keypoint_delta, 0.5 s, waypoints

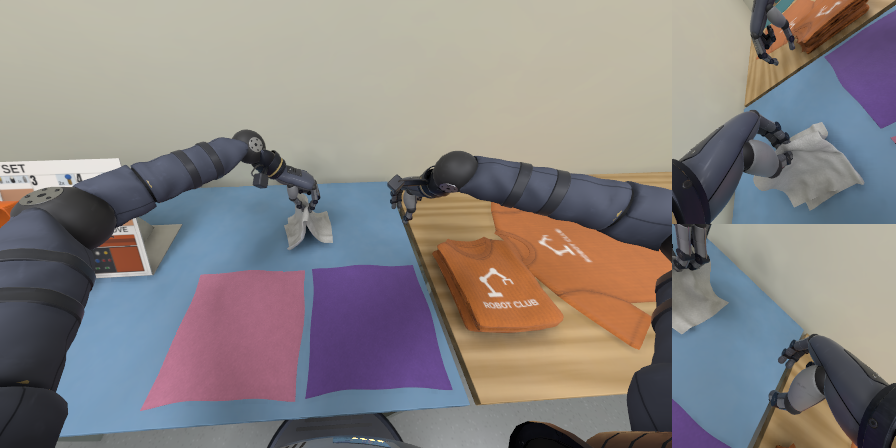R 178 418 452, -1 100 2, -19 -2 98, 44, tips 15 17 124, 24 77 125, 6 77 125, -10 40 66, -22 39 59. L -89 435 487, 1 100 1, -97 1 -23, 0, tips 16 -43 122, 23 -57 124, 6 -56 124, -10 -43 56, -22 -42 51. Base. Head -3 46. Camera 531, 0 72 70, 100 0 0

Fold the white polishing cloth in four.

R500500500500500496499499505t500501500i500500500m500501500r500500500l500500500 L470436497507500497504499507t500492497i499505498m500504498r500500501l500500500 B500500500
